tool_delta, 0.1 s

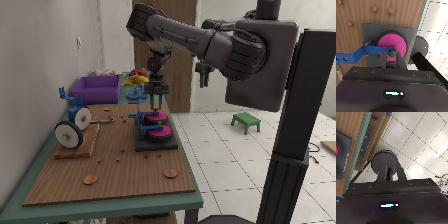R 198 347 1158, 0 100 0, 71 0 70, 26. L -45 418 1009, 0 100 0, 99 0 15, 26. Base. Camera 531, 1 40 92, 100 -2 0

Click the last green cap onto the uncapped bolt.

R500500500500500500500 L500499496 B500500500
